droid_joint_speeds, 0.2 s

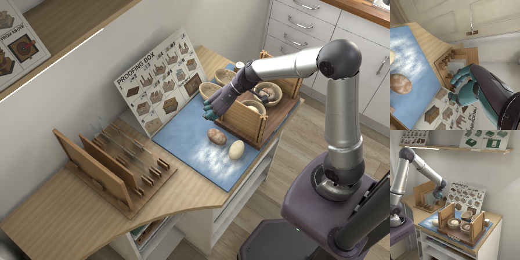R joints 11 24 -1 109 -115 -50 8, 542 42 241, 60 5 -80, -19 98 -7, 22, tips 15 28 124, 24 65 125, 6 65 125, -10 40 66, -22 39 59. Torso joints 812. Base. Camera 37 675 1283, 39 -42 -82, -74 -67 -1

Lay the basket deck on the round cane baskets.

[-0.47, 0.24, 0.10, -0.38, 0.02, 0.38, 0.58, 0.77, 0.000, 0.000, 0.000, 0.000, 0.000, 0.000, 0.000, 0.000, 0.000, 0.000, 0.000, 0.000, 0.000, 0.000, 0.000, 0.000, 0.000, 0.000, 0.00]
